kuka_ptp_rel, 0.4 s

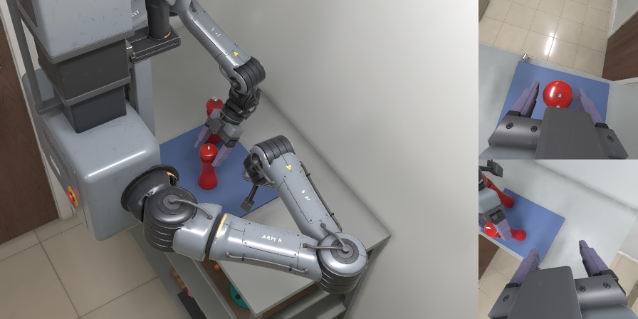R joints 84 51 -87 139 -70 -25 133, 392 -112 231, 38 32 -87, 64 -77 0, 80. L joints 99 19 -122 99 -65 39 -8, 344 97 151, -57 -5 -82, -10 100 1, 73. Torso joints 587. Base. Camera -275 -870 1566, 38 50 -78, 84 -54 6

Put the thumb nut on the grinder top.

R: PTP_REL {A1 -2.79, A2 -3.24, A3 -1.31, A4 -2.37, A5 2.02, A6 -3.58, A7 -2.99}
R: GRIP(83.3)
L: PTP_REL {A1 2.35, A2 0.93, A3 1.49, A4 1.62, A5 -1.63, A6 1.77, A7 0.58}
L: GRIP(73.5)
